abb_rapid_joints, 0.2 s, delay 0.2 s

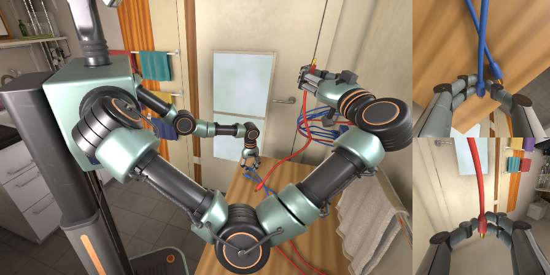R joints 42 35 91 122 -75 -138, 572 -211 1389, 21 97 14, -98 22 0, 9, tips 0 -12 143, 12 14 146, -12 15 146. L joints 42 -13 39 -11 -76 7, 633 111 817, 10 0 -99, -99 6 -10, 9, tips 0 13 145, 12 -12 146, -12 -14 147. Torso joints 787. Base. Camera 137 -634 1523, 28 82 -51, 94 -33 -2
T_ROB_R: MoveAbsJ [42.4,34.9,90.6,122.2,-75.2,-137.8], vmax, fine, tool0;
T_ROB_R: g_MoveTo 9.5;
T_ROB_R: Set_thumb [0.0,-11.9,143.4];
T_ROB_R: Set_index [11.5,14.1,145.9];
T_ROB_R: Set_middle [-11.5,15.2,146.2];
T_ROB_L: MoveAbsJ [42.0,-12.5,39.2,-10.6,-76.0,6.8], vmax, fine, tool0;
T_ROB_L: g_MoveTo 9.1;
T_ROB_L: Set_thumb [0.0,13.0,144.8];
T_ROB_L: Set_index [11.5,-11.9,146.3];
T_ROB_L: Set_middle [-11.5,-14.5,147.0];
Set_torso [787.5];
Set_base [0.0,0.0,0.0];

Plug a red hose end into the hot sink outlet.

T_ROB_R: g_MoveTo 0.0;
T_ROB_R: Set_thumb [0.0,18.3,123.9];
T_ROB_R: Set_index [11.5,-12.1,132.7];
T_ROB_R: Set_middle [-11.5,-12.9,132.2];
T_ROB_L: MoveAbsJ [45.4,-12.0,30.8,-10.0,-71.0,7.8], vmax, fine, tool0;
T_ROB_L: g_MoveTo 0.0;
T_ROB_L: Set_thumb [0.0,-12.5,131.4];
T_ROB_L: Set_index [11.5,8.3,137.0];
T_ROB_L: Set_middle [-11.5,8.6,136.8];
Set_base [-0.1,0.2,0.0];
